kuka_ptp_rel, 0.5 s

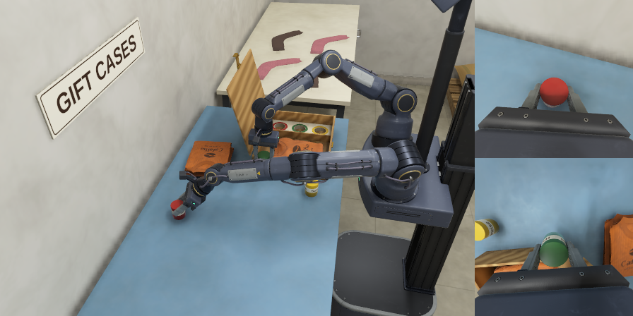R joints -23 67 20 57 -37 74 -41, 549 91 117, 0 0 -100, 100 0 0, 50. L joints 20 76 28 35 -71 30 -151, 821 355 45, 69 15 -71, 21 -98 0, 49. Torso joints 510. Base. Camera 276 1348 1113, 23 -76 -61, -97 -26 -5

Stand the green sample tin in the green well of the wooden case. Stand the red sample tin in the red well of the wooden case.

R: PTP_REL {A1 5.44, A2 -12.49, A3 0.37, A4 16.73, A5 0.83, A6 -3.98, A7 0.32}
R: GRIP(45.0)
L: GRIP(44.8)
